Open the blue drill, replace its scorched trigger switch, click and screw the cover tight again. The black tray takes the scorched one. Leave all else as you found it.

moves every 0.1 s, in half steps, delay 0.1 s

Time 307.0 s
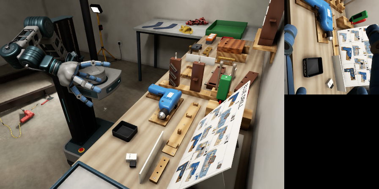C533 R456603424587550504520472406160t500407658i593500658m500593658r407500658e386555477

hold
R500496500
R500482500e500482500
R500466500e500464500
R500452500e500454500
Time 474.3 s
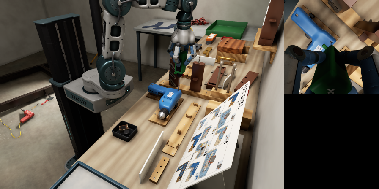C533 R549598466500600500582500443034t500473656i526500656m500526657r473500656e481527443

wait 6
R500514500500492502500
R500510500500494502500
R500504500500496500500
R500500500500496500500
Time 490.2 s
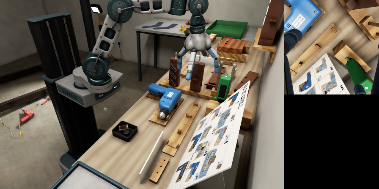C533 R559600444511599498586489450142t500419658i624500638m500580658r376500638e478532448

R415582510503500508500t500511500m500489500
R424588520501500510500t500511500m500489500
R437590531499500512500t500511500m500489500
R453584541499502512500t500510500m500489500
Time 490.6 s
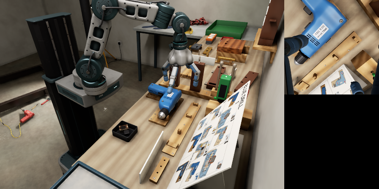C533 R542618447506600499586495450114t500434658i624500638m500567658r376500638e470530447

R469570540499502510500t500507500i499500501m500488500r501500501
R482550531497502508500t500502500i500500499m500499500r501500500
R493524518t500509499i499500500m500487499r501500501
R498506506500500502500t500501500i501500499m500500499r500500499
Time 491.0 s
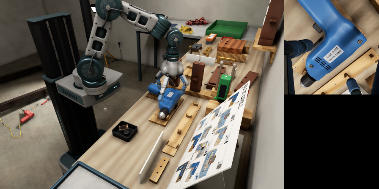C533 R536631454499600498586500449097t500442658i623500639m500558658r377500639e474531450

Rt500499500m500501500
hold
R500502500t500504500m500496500
R500518498m500495500
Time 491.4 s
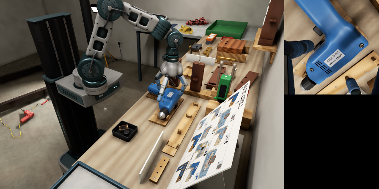C533 R536631455499600498586500449094t500443658i625500637m500557658r376500638e474531450

R502540498t500505500
R502548498500498500500t500505500m500495500
R500544500t500505500m500495500
R498526500t500505500m500495500
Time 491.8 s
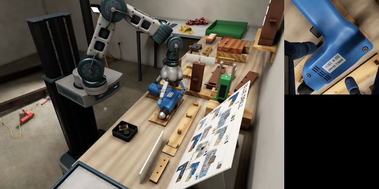C533 R536639454498600498586500450082t500450658i625500638m500551658r376500638e478534450

R500510500t500505500m500495500
Rt500505500m500495500
Rt500505500m500495500
Rt500501500m500494500
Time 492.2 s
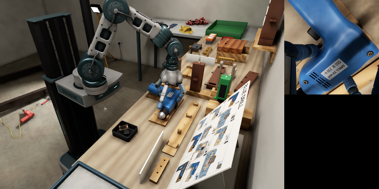C533 R536641454498600498586500450072t500455658i625500638m500546658r376500638e479534450

Rt500505499i499500501m500493499
R500498500t500523492i495500504m500467487r503500502
R500494500t500538482i493500506m500448470r506500505
R500490500t500543476i493500506m500440458r507500506
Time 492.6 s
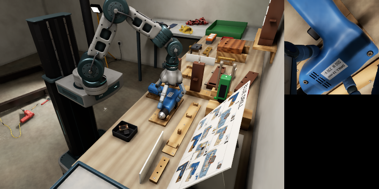C533 R536641454499600498586500450066t500458657i622500640m500543658r377500639e479534450

R500488500i493500505r507500505
R502488498t500542478i493500505m500440458r507500505
R502486498t500541478i493500505r507500505
R502484500i493500505r507500505
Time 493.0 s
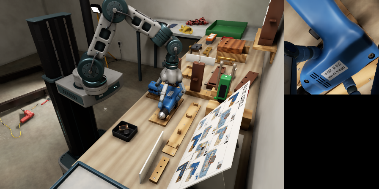C533 R536640454499600498586500450064t500459656i614500646m500543658r385500645e478533450

R502480500i493500505r507500505
R500476500i493500504r507500504
R500476500i493500504r507500504
R500468500i494500503r508500504
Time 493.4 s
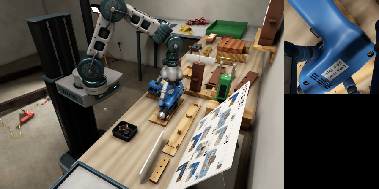C533 R536636454499600498586500450064t500460656i605500652m500543658r394500651e476532450

R498462500i494500503r507500504
R498470500
hold
hold
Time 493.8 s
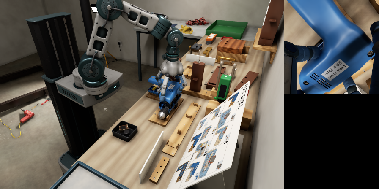C533 R536629454499600498586500450064t500460656i599500655m500543658r401500655e473531450

hold
hold
R474494498502506498500
R444490496502510498500
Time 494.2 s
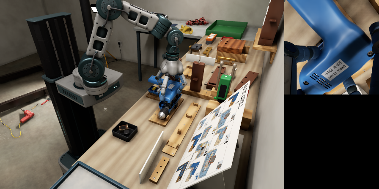C533 R535629454499600498586500448064t500460656i599500655m500543658r402500656e471530450

R418488494500514496500
R410492491500518496500
R407502489500520498500
R407514485502522500500
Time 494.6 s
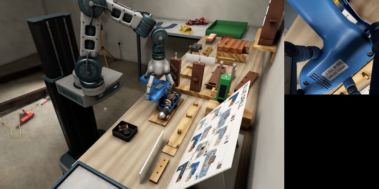C533 R517628452502600498579497438064t500460656i599500655m500543658r402500656e454526446

R413530480500522500500
R422542476500524500500
R434556473500524502500e477504486
R446562470500524504500e497510488
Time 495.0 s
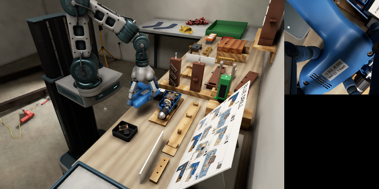C533 R502635449502600498569497427064t500460656i599500655m500543658r402500656e444525444

R458562471500520504500e513512493
R472552476500516502500e516510495
R485532487500510502500e512506497
Re502502498
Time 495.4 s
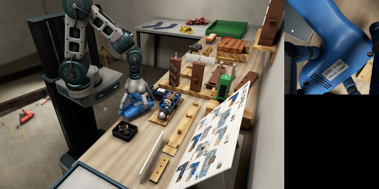C533 R493647443500600497558498418064t500460656i599500655m500543658r402500656e446528443

Rt500541479i499500501m500440457r501500500
hold
hold
hold
R502516500
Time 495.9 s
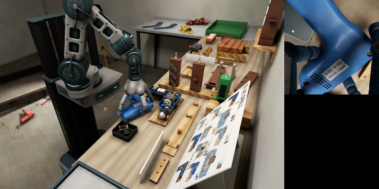C533 R493647443500600497557498418064t500460656i598500656m500543658r402500656e446528443

R502530500
R500530498
R500522498
R498512500
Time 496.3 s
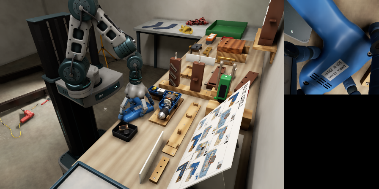C533 R494653443499600497557498418064t500460656i598500656m500543657r402500655e452530443

hold
hold
hold
R500500500t500522492m500464484
R500496500t500499500m500499500r501500500
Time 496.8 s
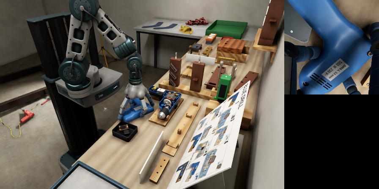C533 R494653443499600496557497418064t500459656i598500656m500543658r402500655e452530443

R500494500t500498500m500502500r499500500
R500492500t500496500m500504500r499500500
R500484500t500493500i508500496m500507499r493500496
R498476500t500491501i515500491m500507500r485500491
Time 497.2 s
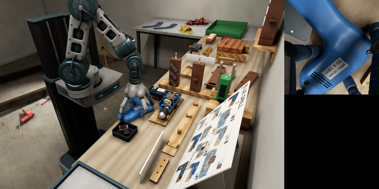C533 R494652443499600497557498418072t500456656i598500656m500547658r401500655e451529443

R498464500t500494501i518500488m500504500r483500489
R500454500500502500500i516500488r484500489
R504448502500512498500i513500490r488500491
R507448513500526498500
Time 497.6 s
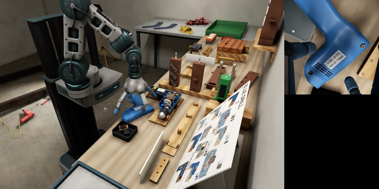C533 R494643443500600497556497417084t500448657i617500644m500552658r383500644e444527442

R523454540502550498500i505500496r495500496
R541460571502568498500
R559468595502578500500e540508523
R566476607502580500500
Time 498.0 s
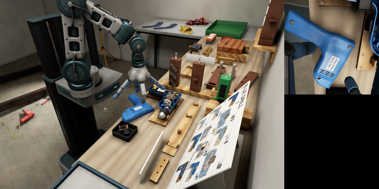C533 R502633456501600498513498401084t500448657i624500638m500551658r376500638e443527445

R564486609502580498500
R566496605504576498500
R556502586504566500500
R537502563502550500500
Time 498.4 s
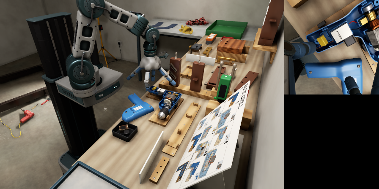C533 R515632477500600499460499408084t500448657i624500638m500551658r376500638e458530453

R522502534502528498500
hold
hold
R500500498500500500500
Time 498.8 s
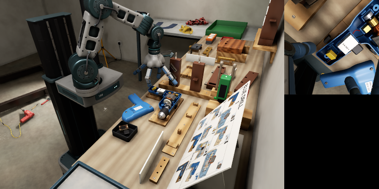C533 R517632481500600500449500414084t500448657i624500638m500552658r376500638e461531455

R500500500
hold
Rt500521500i492500506m500484500
Ri481500514
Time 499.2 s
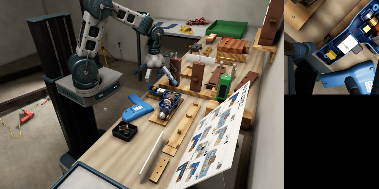C533 R517632481500600500449500414077t500453658i622500640m500549658r376500638e461531455

Ri485500511m500484500
Ri476500514m500489500
Ri475500512
Ri474500511
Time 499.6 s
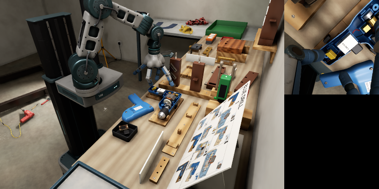C533 R517632481500600500449500414043t500469657i597500656m500532658r376500638e461531455

Ri474500508
Ri473500506
Ri473500504
Ri473500502
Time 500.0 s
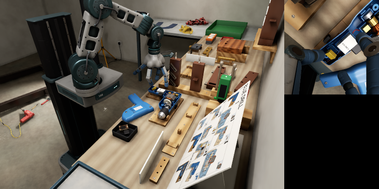C533 R517632481500600500449500414042t500469657i569500665m500530658r376500638e461531455

Ri473500499
Ri473500497
Ri473500495
R500500500498500498500i496500499
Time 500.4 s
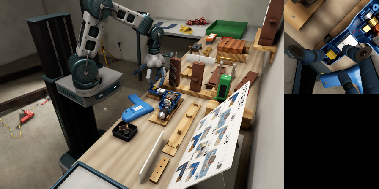C533 R517632481500600500449500414042t500469657i533500664m500530658r376500638e461531455

R498504504493500489500i496500499
R494510506488502479500i496500499
R491514507482504471500i496500499
R491516507478504466500i496500499
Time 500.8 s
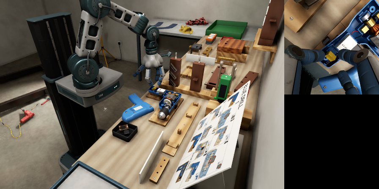C533 R517634482513599492448499415042t500469657i528500662m500530658r376500638e457529457

R491516507477504464500i496500499
R489518507479504464500i496500499
R491516507480504468500i496500499
R494512506484502475500i496500499
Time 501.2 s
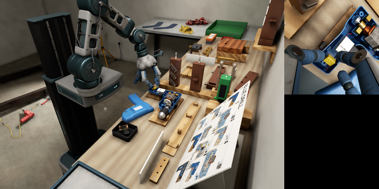C533 R516637483536590476445500416042t500469657i524500661m500530658r376500638e455530464

R498506504491500485500i496500499
R498502500496500494500i496500499
Ri496500498
Ri496500498
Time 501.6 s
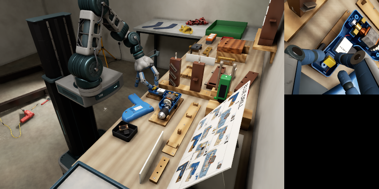C533 R516637483542586472445500416042t500469657i520500660m500530658r376500638e454531467

Ri496500498
R500500500i496500498
Ri496500498
Ri496500498
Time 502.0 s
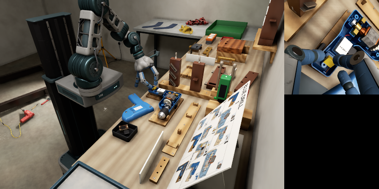C533 R516637483542586472445500416042t500469657i516500658m500530658r376500638e455531467

Ri496500498
Ri496500498
Ri496500498
Ri496500498
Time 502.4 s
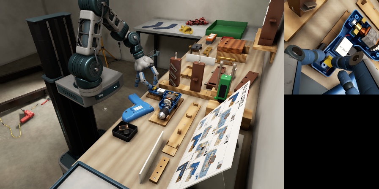C533 R516637483542586472445500416042t500469657i511500656m500530658r376500638e455531467

Ri496500498
Ri496500498
Ri496500498
Ri496500498
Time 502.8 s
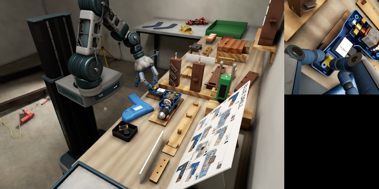C533 R516637483542586472445500416042t500469657i507500653m500530658r376500638e455531467

Ri496500498
Ri496500498
Ri494500496
R500502498500502500500i494500496
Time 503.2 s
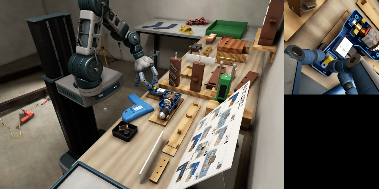C533 R516637483542586472445500416042t500469657i502500651m500530658r376500638e455531467

R500504498i494500496
R502506498500502500500i494500496
R502506498i494500496
R500508500i495500496
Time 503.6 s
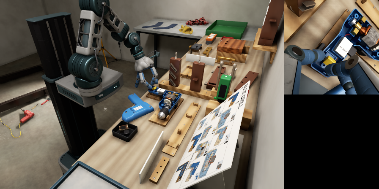C533 R516639483542586472444500417042t500469657i495500646m500530658r376500638e455531468

R498510500i495500496
R498510500i495500495
R500510500i495500495
R500510500i495500495
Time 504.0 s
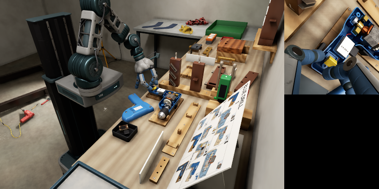C533 R516641483542586472444500417042t500469657i489500641m500530658r376500638e456532469

R500508500i495500495
R500506500i495500495
R500504500i495500495
Ri495500495
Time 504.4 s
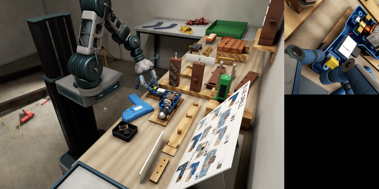C533 R516642483542586472444500417042t500469657i483500635m500530658r376500638e457532470

Ri496500496
Ri498500497
Ri499500497
Ri499500498
Rt500504501i499500498m500497500
Ri499500498
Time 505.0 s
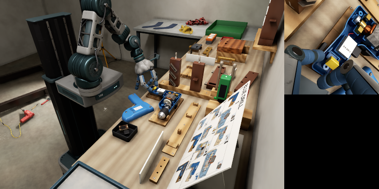C533 R516642483542586472444500417042t500469657i479500630m500530658r376500638e457532470

Ri499500498
Rt500504501i499500498m500497500
Ri499500498
Rt500504501m500497501
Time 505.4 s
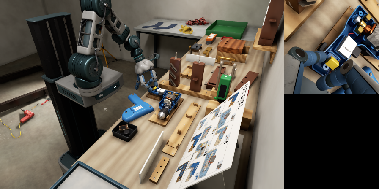C533 R516642483542586472444500417033t500474659i478500628m500527658r376500638e457532470

Rt500504500i500500498m500497500
Rt500505500i500500498m500497500
Rt500506499m500497500
Rt500508498i499500498
Rt500511496i499500497
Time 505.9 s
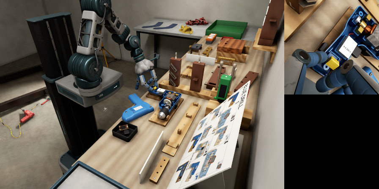C533 R516642483542586472444500417031t500476661i478500625m500526659r376500638e456532470

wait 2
Rt500496499i500500498m500503499
Ri500500498
Ri500500498
Rt500496499i499500497m500503499
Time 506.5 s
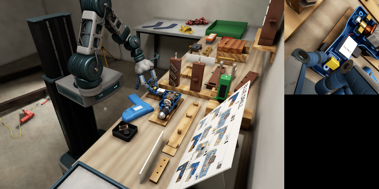C533 R516642483542586472444500417036t500474660i477500621m500529659r376500638e457532470

Rm500501499
Rt500500499i499500497m500499499
Rt500502499
Ri500500498
Ri500500498
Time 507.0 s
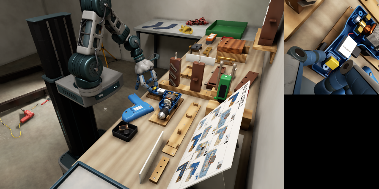C533 R516642483542586472444500417037t500473658i476500617m500529658r376500638e457532470

Ri500500498
Ri500500498
Ri500500498
Ri500500498
hold
R502498500i500500498
R504498500
Ri500500498
hold
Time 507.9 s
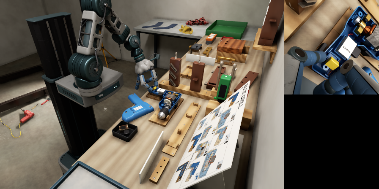C533 R516642483542586472444500417037t500473658i476500613m500529658r376500638e457532470

Ri500500498
hold
Rt500502500i500500498m500498500
hold
Ri500500498
Rt500502500m500498500
Ri500500498
Rt500502500
Ri500500498m500498500
Rt500502500
hold
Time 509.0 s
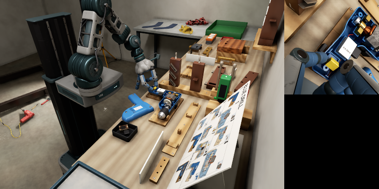C533 R516642483542586472444500417030t500476658i476500607m500525658r376500638e457532470

Rt500502500i500500498m500498500
Rt500502500
hold
Rt500502500i500500498m500498500
hold
R500502496502500500500t500502500
R500502494504500498500t500502500i500500498m500498500
R499502492504500498500t500502500
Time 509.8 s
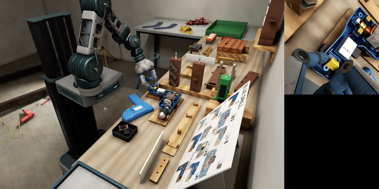C533 R516642483542587473444501417026t500477659i476500604m500522658r376500638e456532469

R498502494502500498500t500503499
Rt500504499i500500498m500498500
Rt500505499
Rt500504499
